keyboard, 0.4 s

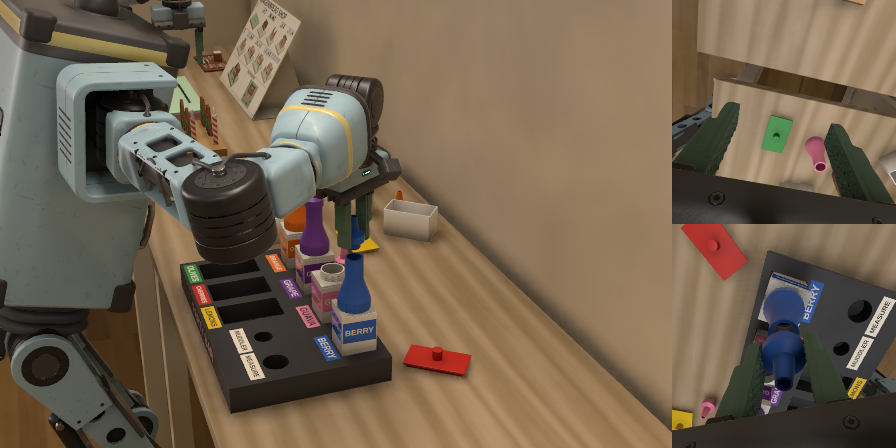R 23 596 1210, 1 100 0, -66 0 -75, 31. L -348 538 1981, 0 100 0, 95 0 32, 71. Base. Camera 829, 0 43 90, 100 1 0

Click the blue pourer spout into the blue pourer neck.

R> f2 s1 x10
